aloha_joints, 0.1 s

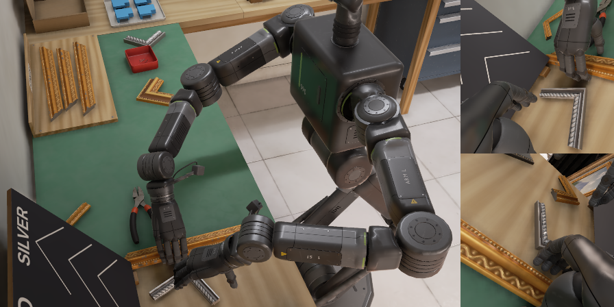R joints 73 -6 -83 50 94 -55 -43, 496 175 15, 0 0 -100, 1 100 0, 60, tips 15 9 124, 21 84 126, 4 85 125, -13 85 121, -28 87 109. L joints 76 78 -80 106 86 -48 -2, 465 352 107, 1 -1 -100, -87 49 -1, 96, tips 15 12 123, 20 -104 125, 4 -106 125, -12 -107 122, -28 -104 102. Torso joints 317. Base. Camera 619 994 1109, -22 -69 -69, -95 31 0
[1.320, 1.357, -1.393, 1.849, 1.509, -0.845, -0.030, 1.00, 0.015, 0.012, 0.123, 0.020, -0.104, 0.125, 0.004, -0.106, 0.125, -0.012, -0.107, 0.122, -0.028, -0.104, 0.102, 1.272, -0.103, -1.457, 0.874, 1.649, -0.958, -0.742, 0.63, 0.015, 0.009, 0.124, 0.021, 0.084, 0.126, 0.004, 0.085, 0.125, -0.013, 0.085, 0.121, -0.028, 0.087, 0.109, 0.317, 0.000, 0.000, 0.000]

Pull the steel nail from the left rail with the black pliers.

[1.320, 1.357, -1.393, 1.849, 1.509, -0.845, -0.030, 1.00, 0.015, 0.012, 0.123, 0.021, -0.106, 0.125, 0.004, -0.105, 0.125, -0.012, -0.107, 0.122, -0.028, -0.105, 0.102, 1.272, -0.106, -1.456, 0.866, 1.650, -0.960, -0.746, 0.62, 0.015, 0.009, 0.125, 0.021, 0.084, 0.126, 0.004, 0.085, 0.125, -0.013, 0.085, 0.121, -0.028, 0.087, 0.109, 0.317, 0.000, 0.000, 0.000]
